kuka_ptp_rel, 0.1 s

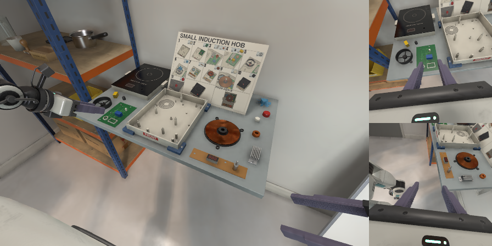R joints 1 58 -4 136 -92 71 -30, 343 -145 111, 20 69 -69, 96 -28 0, 72. L joints 68 105 -85 110 -92 26 2, 465 524 110, 72 -6 -69, -8 -100 0, 44. Torso joints 349. Base. Head 22 44. Camera 142 31 503, 67 27 -69, 38 -93 0

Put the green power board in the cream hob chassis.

R: PTP_REL {A1 -0.34, A2 0.11, A3 0.33, A4 0.28, A5 0.03, A6 -0.10, A7 0.04}
L: PTP_REL {A1 0.03, A2 0.27, A3 -0.03, A4 0.21, A5 0.09, A6 -0.10, A7 -0.10}
SET_base({forward 22.3, left 0.0, turn_left 0.00})
